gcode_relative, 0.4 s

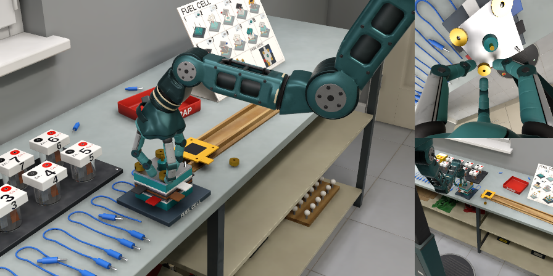R 522 155 105, -3 -1 -100, -88 -48 4, 35, tips 0 -25 153, 23 13 152, -22 13 153. Base. Camera -171 933 744, 53 -70 -48, -80 -60 0

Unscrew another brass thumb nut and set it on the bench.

G91 G1 X-0.2 Y-0.7 Z-2.6 A-0.5 B0.3 C15.0 S6.6
M100 (thumb) 0.0 4.4 -1.6
M100 (index) -4.1 -2.1 -1.3
M100 (middle) 4.3 -3.2 -1.6
